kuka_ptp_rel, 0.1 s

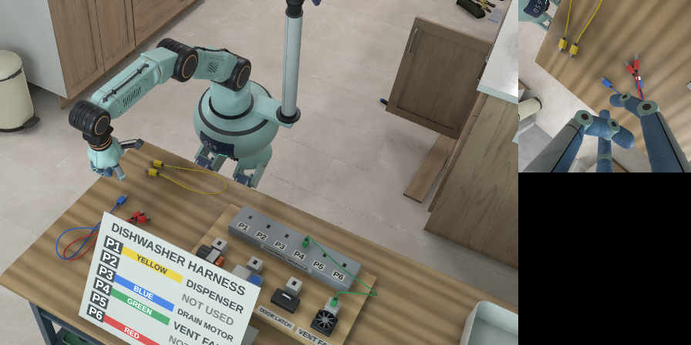R joints 3 37 43 -1 103 -11, 552 -30 161, -25 -1 -97, 96 14 -25, 26, tips 0 28 103, 15 9 147, -15 8 147. Torso joints 152. Base. Camera 1374 736 1333, -64 -26 -72, -46 88 9

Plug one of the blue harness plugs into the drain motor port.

PTP_REL {A1 0.51, A2 3.41, A3 -1.85, A4 0.49, A5 0.76, A6 2.45}
GRIP(25.6)
